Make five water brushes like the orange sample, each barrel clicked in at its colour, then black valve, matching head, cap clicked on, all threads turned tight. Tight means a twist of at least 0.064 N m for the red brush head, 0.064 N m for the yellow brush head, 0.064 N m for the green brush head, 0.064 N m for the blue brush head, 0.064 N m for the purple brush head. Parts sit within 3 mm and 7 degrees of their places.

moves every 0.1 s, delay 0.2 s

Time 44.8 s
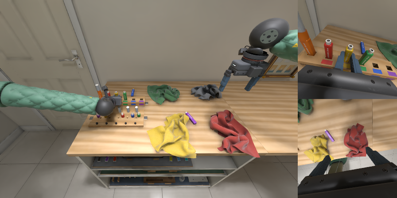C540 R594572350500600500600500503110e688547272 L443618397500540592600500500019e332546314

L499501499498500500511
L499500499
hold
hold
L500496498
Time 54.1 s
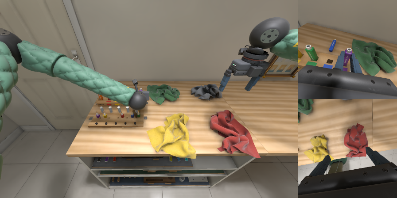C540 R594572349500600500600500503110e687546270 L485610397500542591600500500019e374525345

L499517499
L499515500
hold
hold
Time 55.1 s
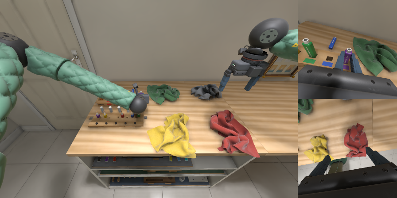C540 R594572350500600500600500503110e687546271 L485614397500541591600500500019e375529347

L500496498
L500487494
L499477491
L499471490497500499500
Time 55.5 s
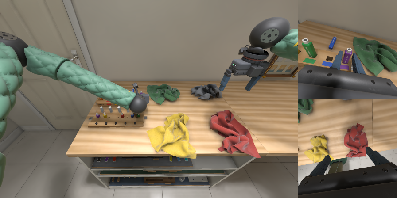C540 R594572349500600500600500503110e687546270 L485614397500542591600500500030e375528346

L499472492494500499503e495479491
L497478497489500500500
L496483503484500500500
L494488508481500500500
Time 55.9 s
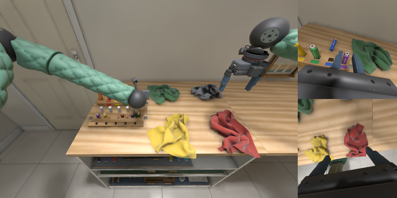C540 R594572349500600500600500503110e687546270 L485604393500546589600500500030e373521343

L493490510481500500500
L491494513481500500500
L491495516481500500500
L490499518481500500500
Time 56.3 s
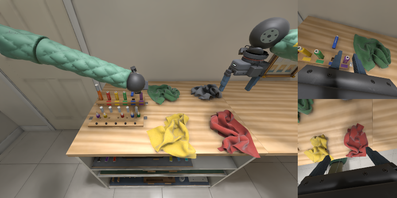C540 R594572350500600500600500503110e687546271 L483599396500566575600500500033e368513337

L489500520481500500500e502498501
L488503521481501499500e503502503
L488505521482501500500e505508507
L487508522481500500500e508515511
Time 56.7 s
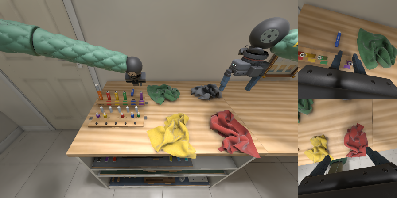C540 R594572350500600500600500503110e687546271 L479599404500584554600500500033e366510335

L487509522481500500500e511518514
L487511522482500500500e514520516
L487512521482500500500e517522518
L488514520481500500500
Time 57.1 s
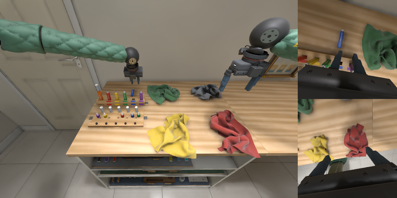C540 R594572349500600500600500503110e687546270 L474602414500596528600500499033e368514337

L489514519481500500500
L490516516482500500500
L490517514482500501500e527526520
L491518511482500501500e530528521
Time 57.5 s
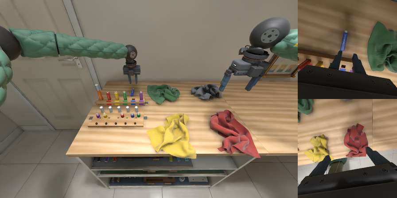C540 R594572349500600500600500503110e687546270 L470608423500600501600500499033e374523344

L493518508482500500500e531528520
L495519504482501500500
L497518501484501500500
L498518499489500500500
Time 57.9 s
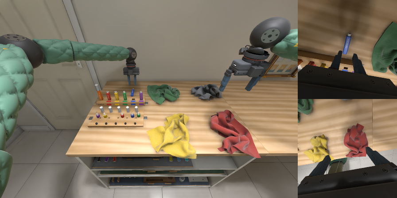C540 R594572349500600500600500503110e687546270 L466616428500597474600500499033e383532350

L498518499
L498512499498500500500
hold
hold
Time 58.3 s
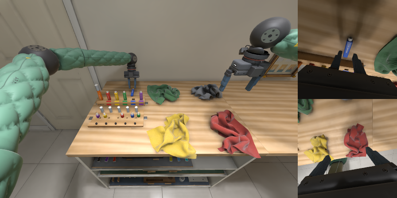C540 R594572349500600500600500503110e687546270 L466625428500591458600499499033e389541354

hold
hold
L499506499501499500500e510506505
L499513498e509508504
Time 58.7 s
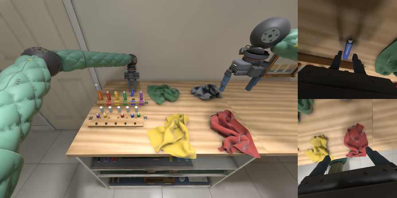C540 R594572349500600500600500503110e687546270 L466626429500590457600500498033e390542355

L499515498
L499513499
L499507499
hold
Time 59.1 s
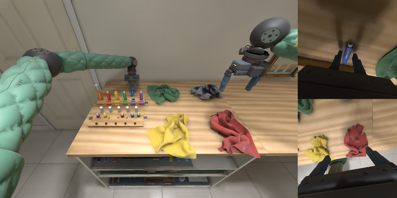C540 R594572349500600500600500503110e687546270 L465631428500591458600500499033e390544355

hold
L499498499500500500467
hold
hold
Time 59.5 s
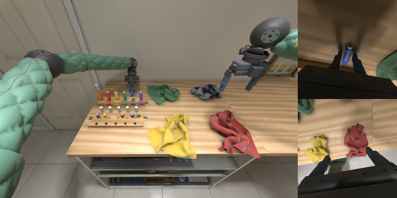C540 R594572349500600500600500503110e687546270 L465632428500591458600500499033e390545355

hold
hold
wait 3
L499491499502500500500
L499483499505500500500
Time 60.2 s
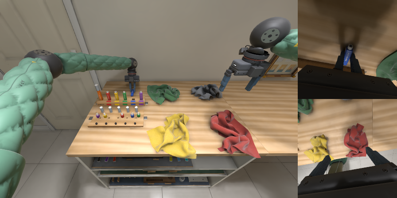C540 R594572349500600500600500503110e687546270 L465632428500591458600500499019e390545355

L499477499511499500500
L500477497515499500500e488479493
L500476494518500500500
L501476492519500500500
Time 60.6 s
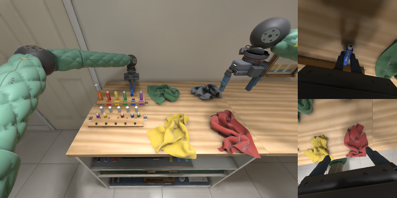C540 R594572349500600500600500503110e687546270 L465626428500595468600500500019e387541353

L502477489519500500500
L502478486518500500500e483478486
L502478483518500499500e483477485
L502478481518500499500
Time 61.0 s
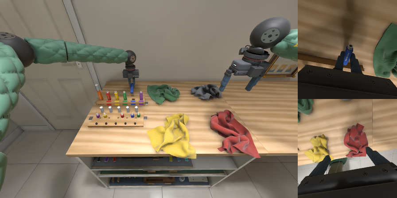C540 R594572349500600500600500503110e687546270 L466617425499600495600501500019e377529347

L502480480518500500500
L502481479518500500500
L503482478519500500500
L502483478519500500500e491485488
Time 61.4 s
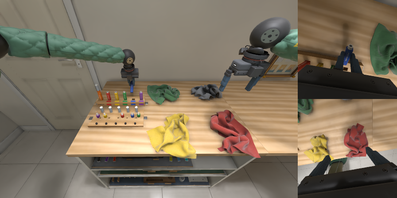C540 R594572349500600500600500503110e688546270 L468609418500598521600500500019e368519339

L502486478518500500500e494487490
L503487478518500500500
L502490478518500500500
L502492480518500500500
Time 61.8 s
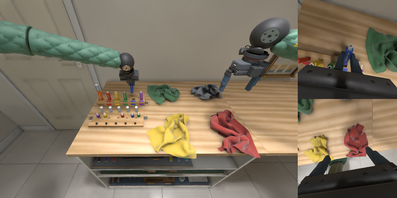C540 R594572349500600500600500503110e687546270 L469602409500588547600500500019e362511332

L502495482519500500500
L502498483519500500500
L501501486519500500500
L501504488519500500500
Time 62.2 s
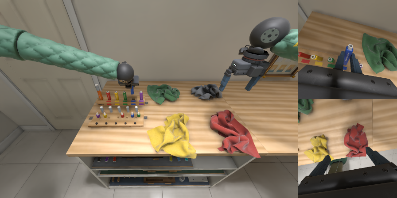C540 R594572350500600500600500503110e687546271 L470600401500572569600500500019e359511330

L501507492518500500500e506519513
L500510494517500500500e508521514
L500511497513500500500
L499511498509500500500
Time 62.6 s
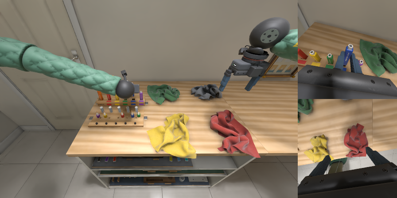C540 R594572350500600500600500503110e687547271 L471603397500552586600500500019e359517332

L499507499
hold
hold
hold
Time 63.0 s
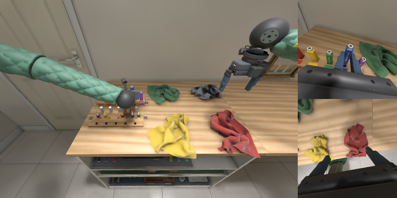C540 R594572349500600500600500503110e688546270 L471607396500542591600500500019e360524336

hold
hold
L500499500
hold
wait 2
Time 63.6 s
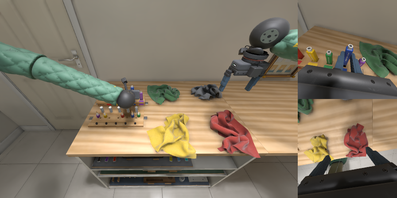C540 R594572350500600500600500503110e687546270 L471607397500542591600500500019e360524336

L499505499
L499512500
L499515500
L499514500
L500514499
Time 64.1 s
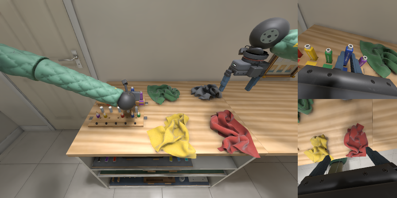C540 R594572350500600500600500503110e687546271 L471610397500542591600500500019e361526337

L500516499
L500517499e506512507
L500517499e505511506
L500514500
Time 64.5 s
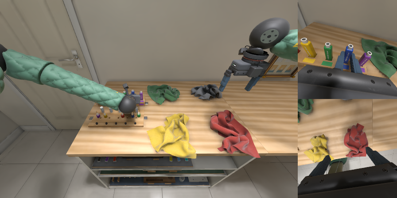C540 R594572350500600500600500503110e688546271 L471616397499542591600501500019e362530339

L500509500
hold
hold
L500504500
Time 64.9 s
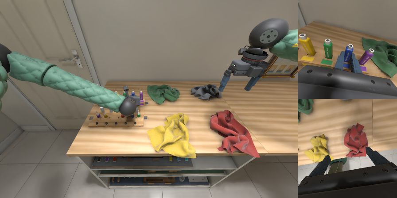C540 R594572350500600500600500503110e687546272 L471618398499540591600501500019e363532341

L500500500498501499511
hold
hold
L500498499
L499494497
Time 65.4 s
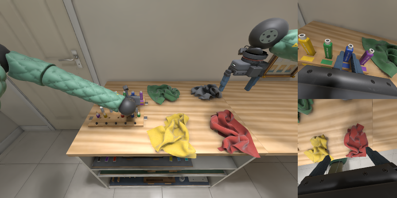C540 R594572350500600500600500503110e687546271 L471618397500542591600500500030e363532340

L499485493
L499475490499500500492
L499472490497500500500
L499475490493500500500e499478492
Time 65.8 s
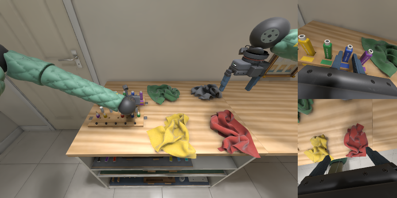C540 R594572349500600500600500503110e687546270 L471616396500542591600500500030e362530338

L501482487488500500500
L502488483483500500500
L502495478480500500500
L503498473480500500500
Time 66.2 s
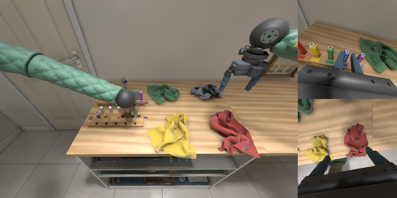C540 R594572350500600500600500503110e688546270 L472606392500551586600500500022e360521334

L504503467480500500500
L505505463480500500500
L506508461479500500500e506493501
L505511461479500500500e508497503
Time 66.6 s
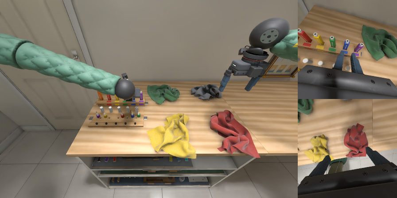C540 R594572350500600500600500503110e687546271 L473606381500573568600500500022e359514331

L505513462480500500500e506501505
L505516462480500500500e506506507
L504518464480500500500e506510508
L504518468480500500500e505513509
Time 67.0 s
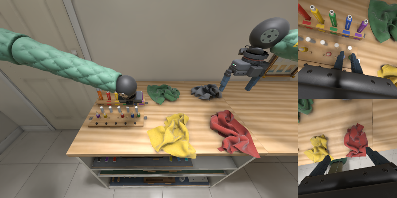C540 R594572350500600500600500503110e687546271 L476610365500590544600500500022e360511331

L503518473480500500500e505516510
L502519479480500500500e503517510
L501517486484500499500
L500512493490499499500
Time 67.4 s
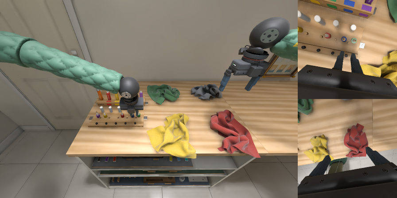C540 R594572350500600500600500503110e687546271 L478618352500599517600500500022e362515334

L499507497
L499502499499500500500
hold
hold
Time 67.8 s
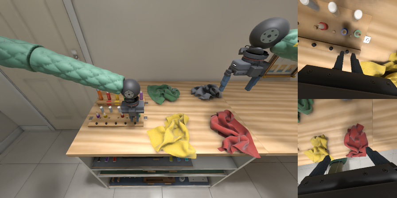C540 R594572349500600500600500503110e687546270 L478624348500600501600500500022e362520336

L499499499
hold
L499500499
L499506499
L500513498
L500515498
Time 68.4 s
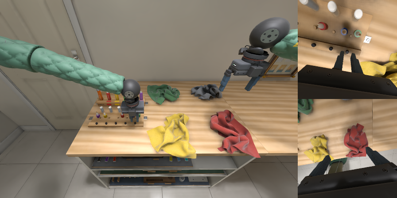C540 R594572350500600500600500503110e687546271 L478625348500600500600500500022e362521336

L499512499
L499506499
hold
hold
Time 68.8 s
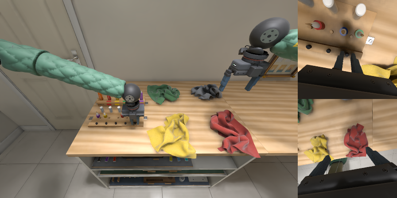C540 R594572350500600500600500503110e687546271 L478630348500600500600500500022e363524338

L499500499500500500478
hold
hold
hold
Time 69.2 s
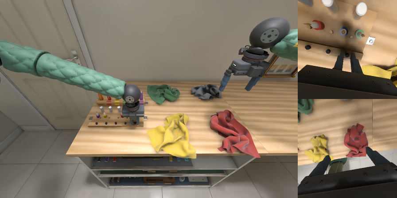C540 R594572350500600500600500503110e687546271 L478631348500600500600500500012e363525338

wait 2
L500489500
L500478503e502488497
L501468513e502483496
L503465524e505486498
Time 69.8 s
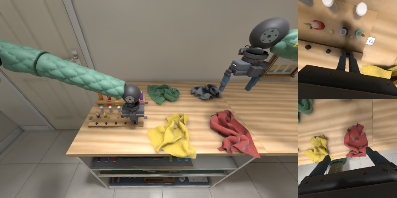C540 R594572350500600500600500503110e687546271 L478630348500600500600500500011e363524338

L504466534e506489500
L505469540e509492503
L505471544e512493505
L505474543e514495507
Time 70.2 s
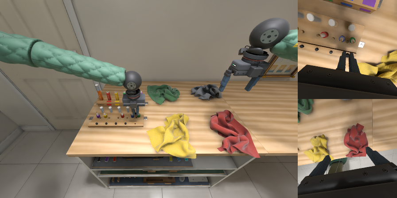C540 R594572350500600500600500503110e687546271 L480617357500600500600500500011e363517336

L506475544e516498509
L506477544e517499510
L505480544e519501512
L505484541e519502512
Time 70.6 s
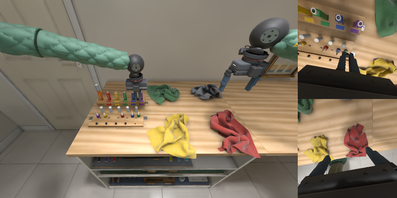C540 R594572349500600500600500503110e687546270 L482605376500600500600500500011e367514337

L504490533
L502497523
L500500510
hold
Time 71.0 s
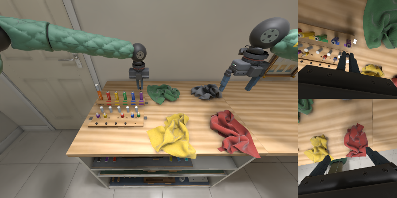C540 R594572349500600500600500503110e687546270 L485599394500600500600500500011e374513340

L499498499
hold
L499499499
hold
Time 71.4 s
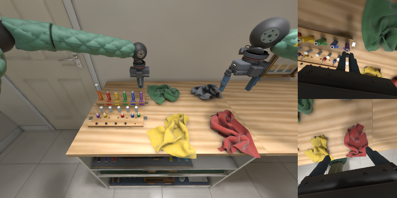C540 R594572349500600500600500503110e687546270 L485599396500600500600500500011e374514341

hold
hold
hold
L499507498
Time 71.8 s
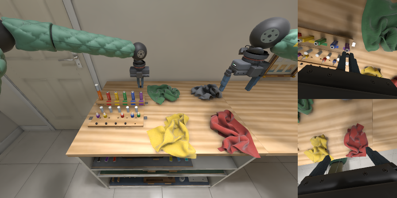C540 R594572349500600500600500503110e687546270 L485599396500600500600500500011e374514341

L499515498
L499517499e507509507
L499512499e507506506
L499508499
L499507499
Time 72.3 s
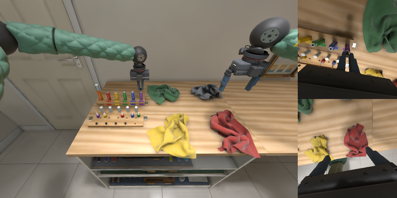C540 R594572349500600500600500503110e687546270 L485605396500600500600500500011e375516342

L499504499
hold
hold
L499500499500500500512
